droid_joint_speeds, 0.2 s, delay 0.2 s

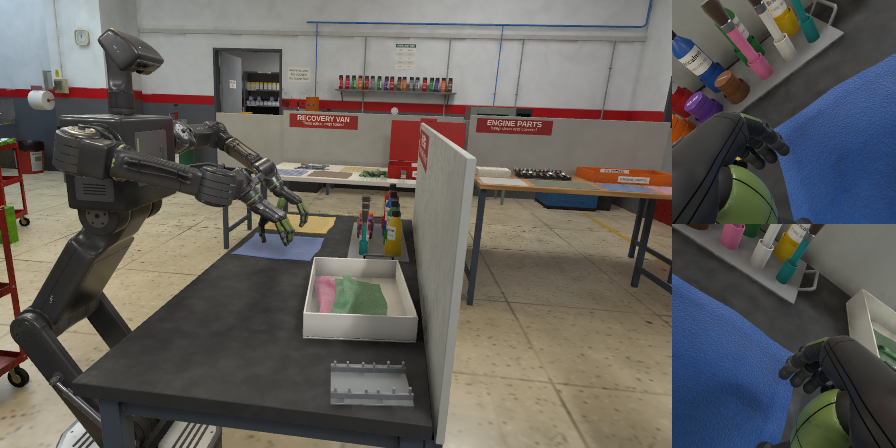R joints 76 -9 -98 92 -143 91 -73, 409 170 56, 4 8 -100, 100 -3 3, 64, tips 14 8 124, 21 86 125, 4 86 125, -13 86 122, -28 88 110. L joints 31 91 -54 121 52 -36 50, 411 374 58, 4 -10 -99, -100 2 -4, 64, tips 15 -7 124, 21 -86 125, 4 -86 125, -12 -86 122, -27 -89 109. Torso joints 437. Base. Camera 765 -1188 481, -12 96 -25, 99 13 4

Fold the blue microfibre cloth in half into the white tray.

[-0.20, 0.02, 0.00, -0.08, -0.20, -0.04, -0.06, 0.34, 0.000, 0.000, 0.000, 0.000, 0.000, 0.000, 0.000, 0.000, 0.000, 0.000, 0.000, 0.000, 0.000, 0.000, 0.000, -0.08, -0.10, -0.07, -0.09, -0.22, 0.08, 0.11, 0.34, 0.000, 0.000, 0.000, 0.000, 0.000, 0.000, 0.000, 0.000, 0.000, 0.000, 0.000, 0.000, 0.000, 0.000, 0.000, 0.007, 0.000, 0.000, 0.00]
